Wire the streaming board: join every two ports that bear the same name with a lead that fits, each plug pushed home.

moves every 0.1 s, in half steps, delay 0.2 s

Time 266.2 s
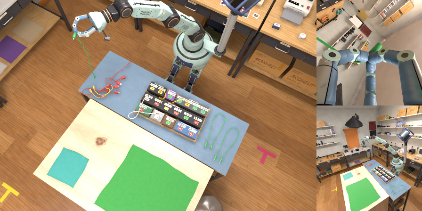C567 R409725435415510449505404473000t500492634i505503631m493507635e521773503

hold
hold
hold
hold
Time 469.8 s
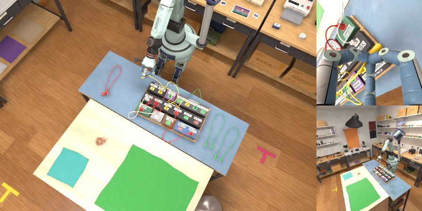C567 R483864454474578444526562574000t500493634i505504630m492508634e529752540

R525494486484494467500t500519484
R521506481490492465500t500521481i479487478m525482471
R518512481493490465500t500522479i477486475m527481468
R519514485494490464500t500520482i480487479m525483472
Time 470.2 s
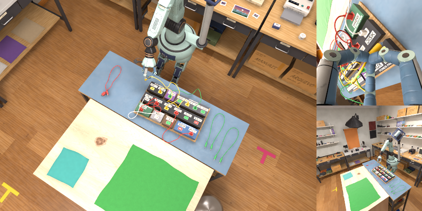C567 R488864451493576435536563569000t500493634i505504630m492508634e528753539

R517520486499492463500i480487480m524483473
R516526485503490462500t500518485i483489483m522484477
R513534487506490462500
R510542490507492464500
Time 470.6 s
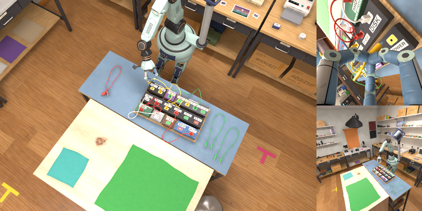C567 R493868448518573434547553571000t500493634i505504630m492507634e521755531

R507544492507494474500
R505542496508496484500
R502524499504498492500
R500508500
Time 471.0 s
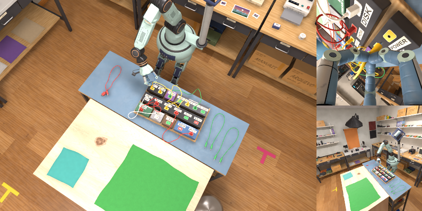C567 R496876446538570440553537576000t500493634i505504631m492507634e509762520

hold
hold
R498502501498500497500
R497506505493500491500
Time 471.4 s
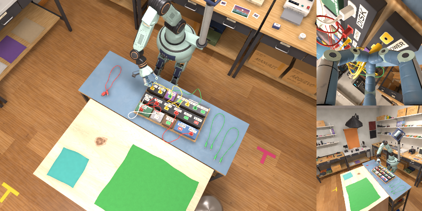C567 R496879446540570441553535577000t500493634i505504631m492507634e506764517

R493508508487502487500
R495508507489502489500
R498508504492500493500
R503510500
